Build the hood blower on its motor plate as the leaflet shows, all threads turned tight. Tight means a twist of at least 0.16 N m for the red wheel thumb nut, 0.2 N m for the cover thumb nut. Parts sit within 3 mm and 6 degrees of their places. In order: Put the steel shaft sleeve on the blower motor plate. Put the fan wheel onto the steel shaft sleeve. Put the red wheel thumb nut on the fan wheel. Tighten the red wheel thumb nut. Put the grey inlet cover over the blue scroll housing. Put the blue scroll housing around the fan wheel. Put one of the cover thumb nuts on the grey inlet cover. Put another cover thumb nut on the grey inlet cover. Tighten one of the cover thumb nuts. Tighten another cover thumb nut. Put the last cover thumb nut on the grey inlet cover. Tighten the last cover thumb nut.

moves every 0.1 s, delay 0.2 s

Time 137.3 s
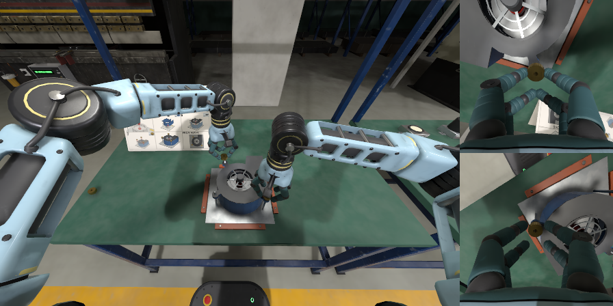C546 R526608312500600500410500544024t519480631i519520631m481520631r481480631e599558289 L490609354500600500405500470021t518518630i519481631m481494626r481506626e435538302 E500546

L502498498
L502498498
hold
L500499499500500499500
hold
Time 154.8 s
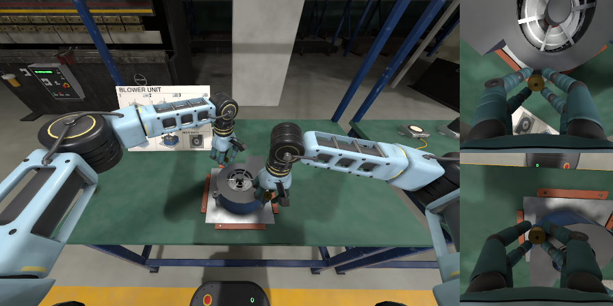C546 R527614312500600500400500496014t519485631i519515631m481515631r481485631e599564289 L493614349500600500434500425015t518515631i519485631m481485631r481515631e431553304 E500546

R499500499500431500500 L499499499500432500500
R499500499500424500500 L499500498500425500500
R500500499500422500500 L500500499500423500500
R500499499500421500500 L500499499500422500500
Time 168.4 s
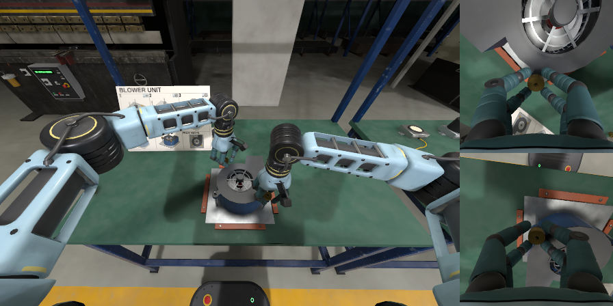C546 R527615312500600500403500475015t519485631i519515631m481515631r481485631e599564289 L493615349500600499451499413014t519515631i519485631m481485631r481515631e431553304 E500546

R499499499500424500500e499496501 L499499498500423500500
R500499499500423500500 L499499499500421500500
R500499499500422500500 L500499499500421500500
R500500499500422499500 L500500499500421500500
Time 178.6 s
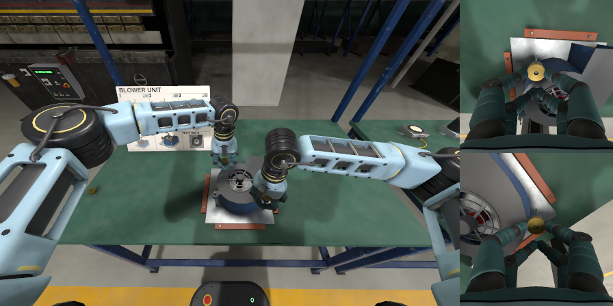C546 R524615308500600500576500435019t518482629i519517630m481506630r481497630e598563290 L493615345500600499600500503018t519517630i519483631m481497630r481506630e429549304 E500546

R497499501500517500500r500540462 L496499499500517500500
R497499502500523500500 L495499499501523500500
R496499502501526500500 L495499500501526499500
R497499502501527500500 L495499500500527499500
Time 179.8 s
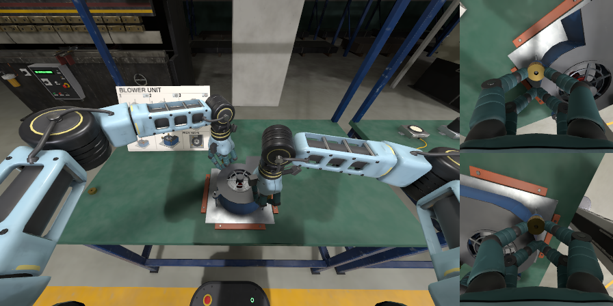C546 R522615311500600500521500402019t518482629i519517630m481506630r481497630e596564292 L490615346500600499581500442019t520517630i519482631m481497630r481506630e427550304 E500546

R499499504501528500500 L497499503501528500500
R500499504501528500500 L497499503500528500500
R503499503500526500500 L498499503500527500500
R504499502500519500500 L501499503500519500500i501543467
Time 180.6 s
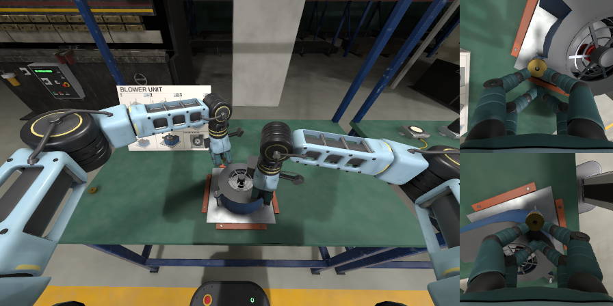C546 R522615314500600500469500405015t517483629i519514630m481506630r481497630e596563292 L488615347499600499540499409015t519517630i519486630m481497630r481506630e427551304 E500546

Li501541469
Rt501515494i499477488m500476485r500524485 Lt500484494i501524488m500525484r500476485
Rt501500500i500499500m500499500r500499500 Lt500501500i500501500m500501500r500501500
Rt500498500i500502500m500502500r500498500 Lt500502500i500498500m500498500r500502500
Rt500496500i500504500m500504500r500496500 Lt500504500i500496500m500496500r500504500
Rt500491500i500509500m500515500r500486500 Lt500510501i500490500m500485500r500514500
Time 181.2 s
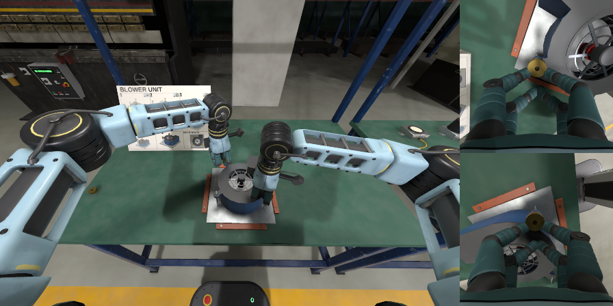C546 R522615314500600500468500405017t517482629i519515630m481507631r481496630e596563292 L488615348499600499540500408017t519517630i519485630m481496631r481507631e427551304 E500546

R503500498t501489501i500511500m500516500r500481500 Lt500512501i500489500m500481500r500516500
Lt500508501i500489500m500483500
Rt501499501i500503501m500508500r500489500 Lt500500501i500497500r500508500
Rt501504501 Lt500496500i500501500
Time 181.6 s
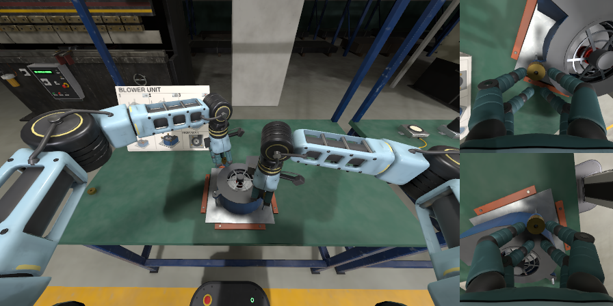C546 R522615314500600500467500406033t517474630i519523630m481518631r481486631e595563292 L488615348499600499539500408035t519526631i519476631m481485631r481517631e426551304 E500546

Li500503500r500502500
Lm500499500
Rt500501500i500499500
hold
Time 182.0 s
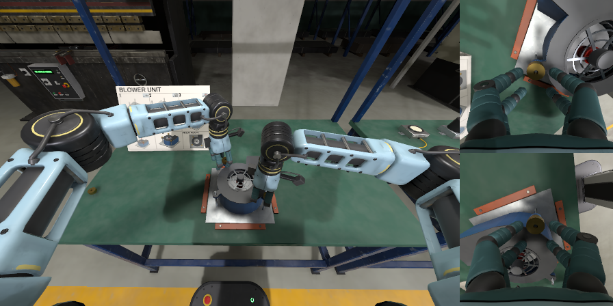C546 R522615314500600500467500406036t519474631i519526631m481525631r481475631e595563292 L488615348499600499539500408037t519526631i519473631m481475631r481525631e426551304 E500546

hold
E508500
E532500
E565500
E596500
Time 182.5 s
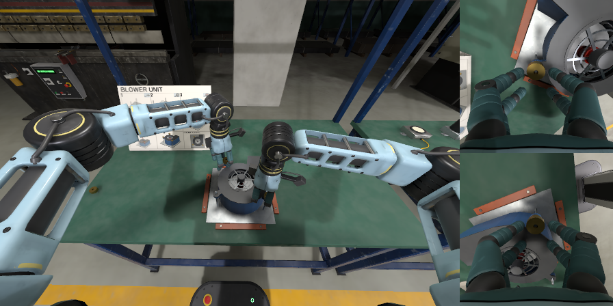C546 R526615312500600500463500407036t518474631i519526631m481525631r481475631e598563288 L493615348499600499536500407036t519526631i519474631m481475631r481526631e429551306 E502546

E613500
E612500
E591500
E557500
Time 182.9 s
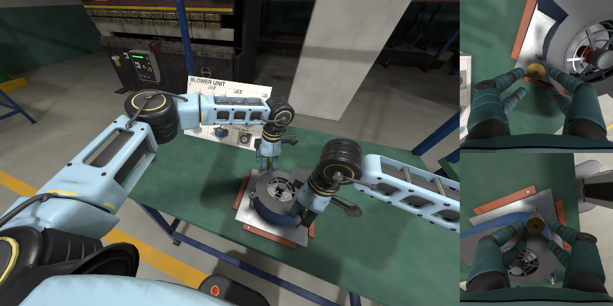C546 R557615292500600500427500431036t518474631i519526631m481525631r481475631e612563239 L543615338499600500492500400036t519526631i519474631m481475631r481526631e468551328 E528546

hold
hold
hold
hold
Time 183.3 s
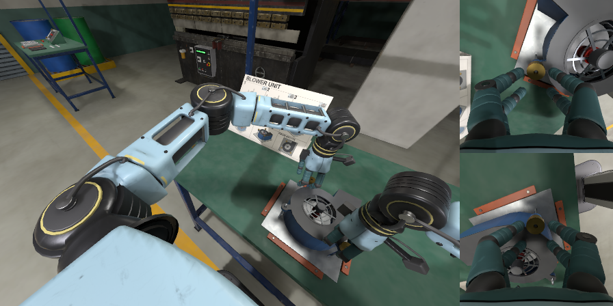C546 R568615280500600500415500447036t518474631i519526631m481525631r481475631e611563217 L562615328499600500473500404036t519526631i519474631m481475631r481526631e487551332 E539546

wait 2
R499489499 L499487500
R499478498 L498475501500497499500t500503500i500498500m500497500r500503500e499485499
R501469490 L490464505500485499500e491479502
R503467481 L479462511500470500500m500497500e480479506
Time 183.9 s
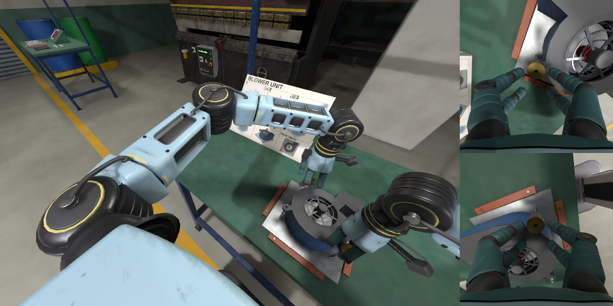C546 R568613279500600500415500447036t518474631i519526631m481525631r481475631e611563216 L563613327499600500473500404036t519526631i519474631m481475631r481526631e487551332 E539546

R504476476 L463469521500456500500
R504487477 L450480531500447500500
R503495484 L441493537500443500500
L437502540499440501500
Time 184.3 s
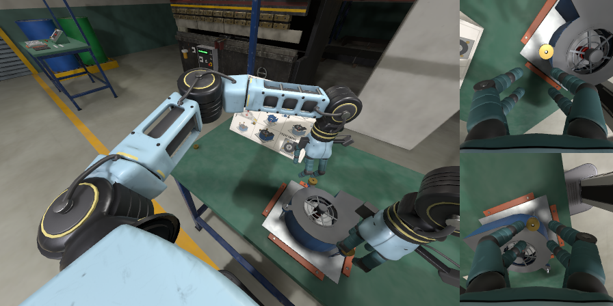C546 R569604274500600500415500447036t518474631i519526631m481525631r481475631e612559213 L556602332500600500506500400041t519529631i519472631m481472631r481528631e481544334 E539546

L435508540499439501500
R499500498 L435512540500439501500
L435513540500439501500e444505502
L435514539500439501500e445505498
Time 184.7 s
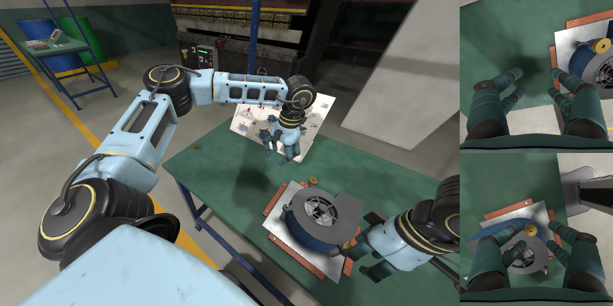C546 R570604271500600500415500447036t518474631i519526631m481525631r481475631e613559208 L534603347501600500573499432041t519529631i519472631m481472631r481528631e457544340 E539546

L435514539500439501500
L436514539500439501500
L436514540500439501500
L436515540500439501500
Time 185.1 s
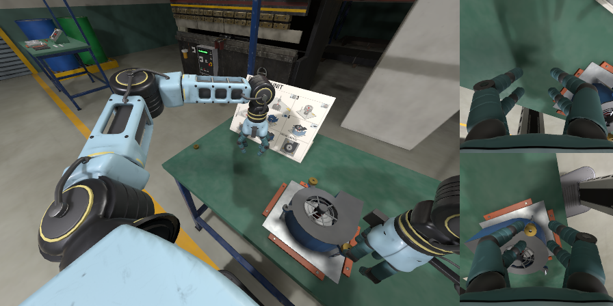C546 R570604271500600500415500447036t518474631i519526631m481525631r481475631e613559209 L516607358501600500599499485041t519529631i519472631m481472631r481528631e444546339 E539546

L436514540500439501500
L436514539500439501500
L436514539501440501500
L436515539501440501500
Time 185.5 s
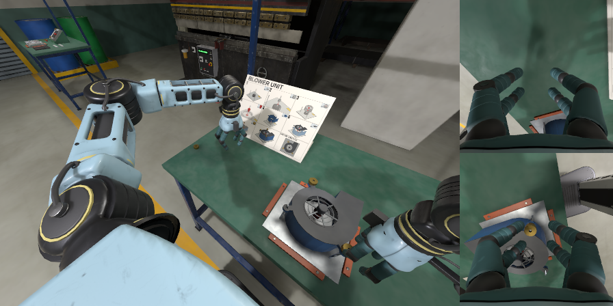C546 R570604271500600500415500447036t518474631i519526631m481525631r481475631e613559208 L496611371501600499586500551041t519529631i519472631m481472631r481528631e429550336 E539546

L437518539501440501500
L438521538500439501500e488506493
L442528536500440501500e494506497
L448534532501441501500e499507500
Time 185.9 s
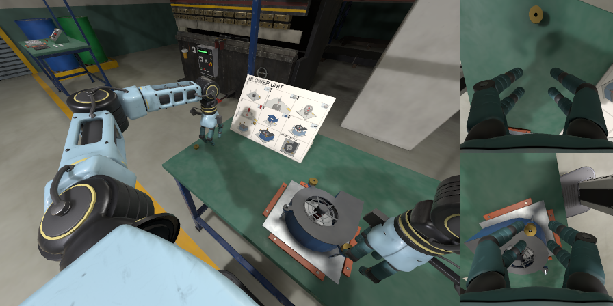C546 R570604271500600500415500447036t518474631i519526631m481525631r481475631e614559209 L473618386501600499527501596041t519529631i519472631m481472631r481528631e420554332 E539546

L461537524501450501500e503508502
L475535515501460501500e506507503
L487524507501475501500e506504503
hold
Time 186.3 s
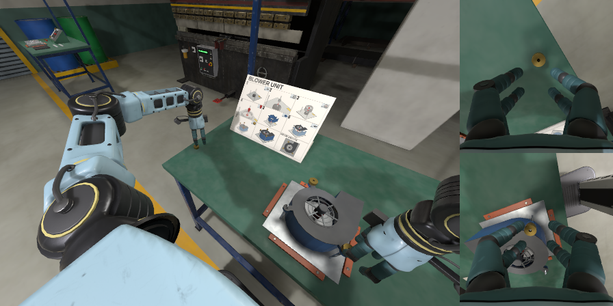C546 R570604271500600500415500447036t518474631i519526631m481525631r481475631e614559208 L460628395500600499474501596041t519529631i519472631m481472631r481528631e419556331 E539546

L498504500
hold
hold
hold
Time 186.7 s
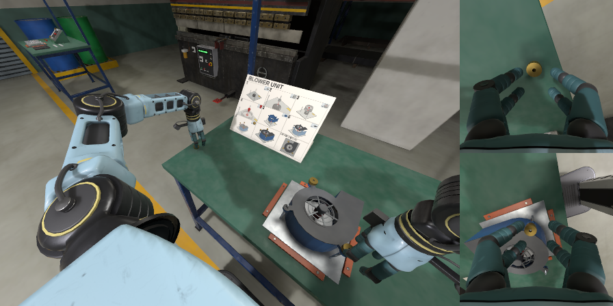C546 R570604271500600500415500447036t518474631i519526631m481525631r481475631e613559209 L458632396500600500458500591041t519529631i519472631m481472631r481528631e420557332 E539546

hold
hold
R502500498 L502498497
hold
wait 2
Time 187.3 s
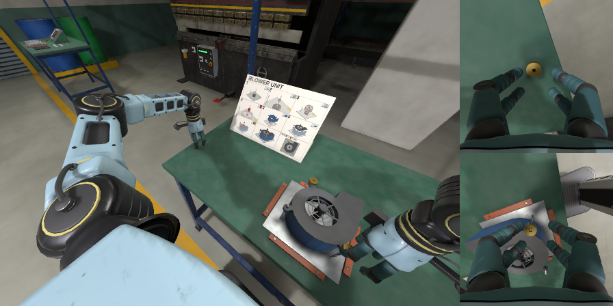C546 R570604271500600500415500447036t518474631i519526631m481525631r481475631e614559208 L458632396500600500458500591041t519529631i519472631m481472631r481528631e420557332 E539546

hold
L503499498
L504499498500500499500
L504503498
L502508498
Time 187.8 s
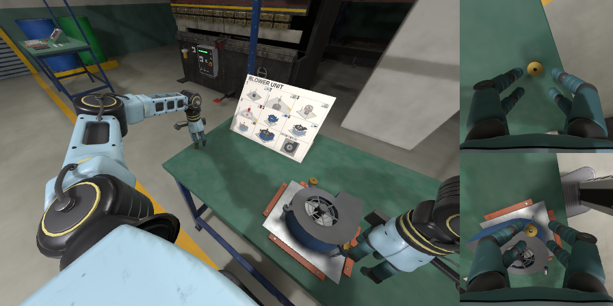C546 R571604271500600500415500447036t518474631i519526631m481525631r481475631e614559208 L459632396500600500458500591041t519529631i519472631m481472631r481528631e420557332 E539546

L501511498
L501511498t500494500i500505500m500506500r500494500
L500510498t500488500i500511500m500512500r500488500
L500507499t500488500i500511500m500512500r500488500
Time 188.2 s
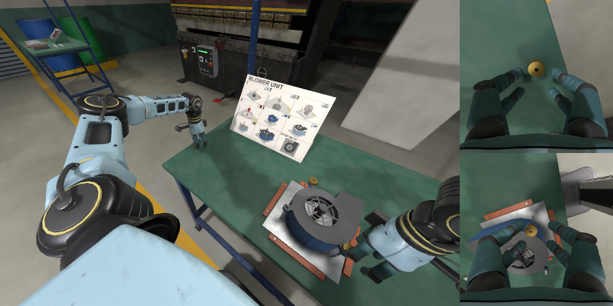C546 R571604271500600500415500447036t518474631i519526631m481525631r481475631e614559208 L459635396501600500458501591041t519529631i519472631m481472631r481528631e421557333 E539546

L500504499t500489500i500511500m500511500r500489500
Lt500498499i500503499m500504498r500496498
Lt500494497i500512495m500510495r500490495
Lt500489495i500520491m500516492r500484492
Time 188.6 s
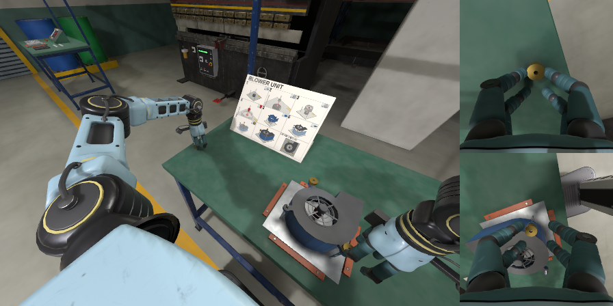C546 R571604271500600500415500447036t518474631i519526631m481525631r481475631e614559208 L459637396501600500459500591022t519518632i519480632m481484631r481516631e422558333 E539546

Lt500488495i500521491m500516492r500484492
Lt500485494i500522491m500513494r500487494
hold
Lt500486495
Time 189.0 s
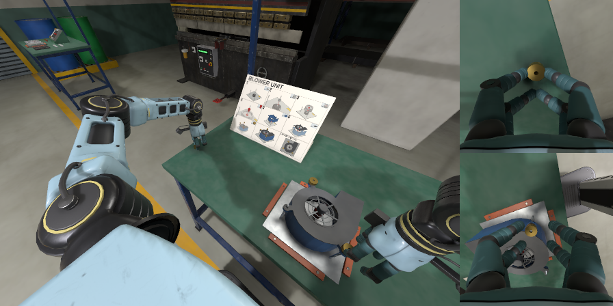C546 R571604271500600500415500447036t518474631i519526631m481525631r481475631e614559208 L459638396500600500458500591020t519517630i519482630m481494626r481506626e422558333 E539546

Lm500509496r500491496
hold
E492500
E468500
E434500
E404500
E387500
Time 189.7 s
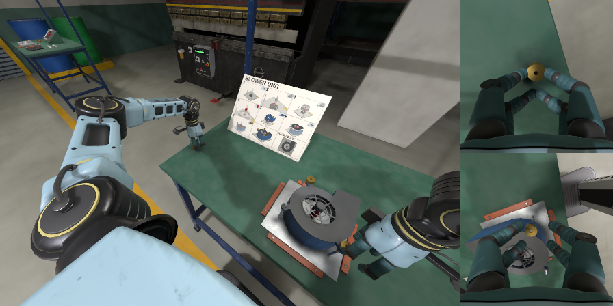C546 R569604274500600500417500444036t518474631i519526631m481525631r481475631e614559213 L453638394501600500455501589020t519517630i519482630m481494626r481506626e418558330 E537546

E389500
E409500
Lm500508496r500492496 E443500
Li500522491
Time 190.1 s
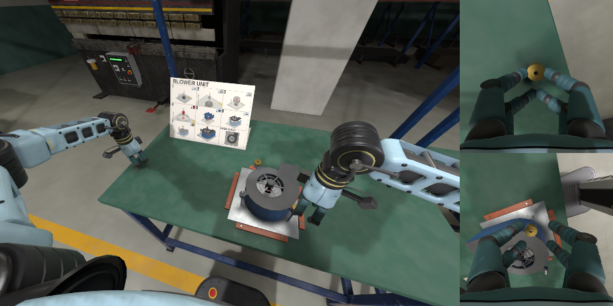C546 R540604303500600500454500411036t518474631i519526631m481525631r481475631e609559271 L381638353501600500418501557020t519517630i519482630m481494626r481506626e381558280 E508546

hold
hold
hold
Lm500507496r500493496
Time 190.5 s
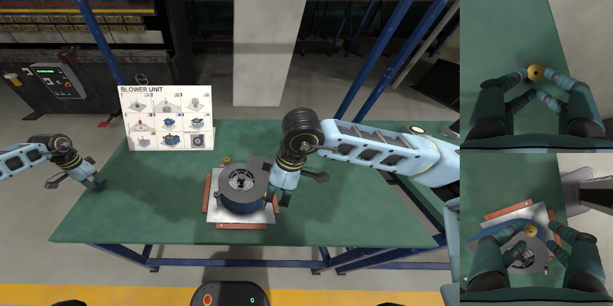C546 R530604308500600500467500406036t518474631i519526631m481525631r481475631e603559287 L365638336501600500411501545020t519517630i519482630m481494626r481506626e375558263 E500546

hold
R502498499500501500500 L502497499
R507492499500504500500 L504485499500499500500m500508496r500492496
R516487499500509500500 L510471498500498500500
R532487498500515500500 L527458496500496500500
R549492498500521500500 L546452493500495501500m500509496r500491496
